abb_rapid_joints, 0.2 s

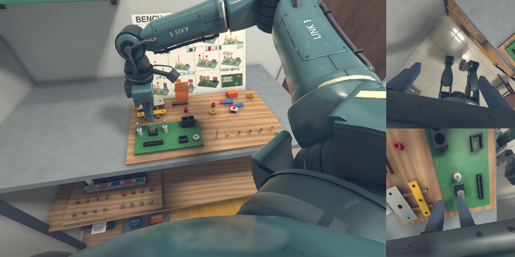R joints 113 41 -121 97 -74 73 -11, 483 -212 87, 0 0 -100, -87 50 0, 25. L joints 147 40 -114 101 133 -98 55, 376 179 340, 0 0 -100, 0 -100 0, 110. Torso joints 333. Base. Head -40 46. Camera 91 -52 442, 53 -45 -72, -65 -76 0
T_ROB_R: MoveAbsJ [113.2,40.7,-120.9,97.0,-73.7,73.4,-11.2], vmax, fine, tool0;
T_ROB_R: g_MoveTo 24.5;
T_ROB_L: MoveAbsJ [146.6,39.7,-113.8,100.8,133.5,-97.9,55.0], vmax, fine, tool0;
T_ROB_L: g_MoveTo 110.0;
Set_torso [332.8];
Set_base [0.0,0.0,0.0];
Set_head [-40.2,45.8];

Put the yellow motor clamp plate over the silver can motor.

T_ROB_R: MoveAbsJ [109.6,39.0,-120.1,86.9,-73.1,74.0,-19.9], vmax, fine, tool0;
T_ROB_R: g_MoveTo 32.5;
Set_base [0.0,0.2,0.0];
